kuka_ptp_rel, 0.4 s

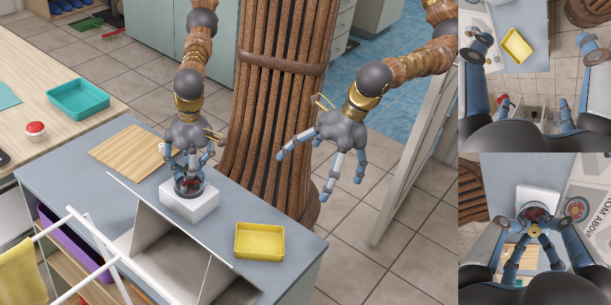R joints -2 15 -13 85 3 -100 75, 641 -119 159, 0 0 -100, 50 -87 0, 29, tips 0 -24 179, 24 0 179, 0 25 179, -24 0 179. L joints 67 45 -92 102 55 -85 47, 633 247 264, 9 -25 -96, -97 -23 -3, 195, tips 0 110 179, 110 0 179, 0 -110 179, -110 0 179. Torso joints 655. Camera 1584 241 1069, -74 -19 -64, -29 95 5

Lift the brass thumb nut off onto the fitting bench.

R: PTP_REL {A1 1.56, A2 0.21, A3 -1.93, A4 -0.16, A5 0.74, A6 -0.03, A7 -14.51}
R: GRIP(12.7)
R: SET_thumb({thumb_x 0.0, thumb_y 0.0, thumb_z -0.3})
R: SET_index({index_x -2.7, index_y 0.0, index_z -0.7})
R: SET_middle({middle_x 0.0, middle_y -4.7, middle_z 0.2})
R: SET_ring({ring_x 1.5, ring_y 0.1, ring_z -1.1})
